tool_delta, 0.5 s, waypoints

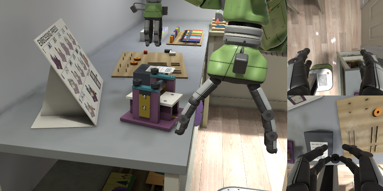R 39 264 1257, 0 100 1, 21 -1 98, 36, tips 18 -26 147, 18 26 147, -18 19 147, -18 -19 147. L 139 260 487, -13 97 -21, -96 -7 28, 126, tips 18 74 147, 18 -74 147, -18 -74 147, -18 74 147. Base. Camera 1229, 0 36 93, 100 0 0

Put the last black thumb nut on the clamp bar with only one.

R476400491501500458499t500500500i500500500m500493498r500507498 L500500500 B500500500
